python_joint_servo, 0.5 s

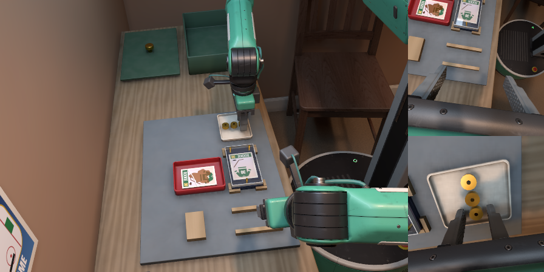R joints 58 16 -88 95 -122 86 83, 487 22 833, 0 -1 -100, -6 -100 0, 34. L joints 23 72 -30 97 -70 80 -83, 494 425 976, -3 -61 -79, -100 6 -1, 90. Torso joints 727. Camera 680 830 1603, -7 -71 -70, -99 15 -6
right.servo_j([1.012, 0.272, -1.541, 1.654, -2.124, 1.499, 1.457])
right.gripper.move(0.034)
left.servo_j([0.398, 1.264, -0.518, 1.691, -1.216, 1.389, -1.452])
left.gripper.move(0.090)
torso.move(0.727)

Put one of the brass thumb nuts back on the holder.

right.servo_j([1.009, 0.270, -1.544, 1.650, -2.128, 1.495, 1.455])
right.gripper.move(0.000)
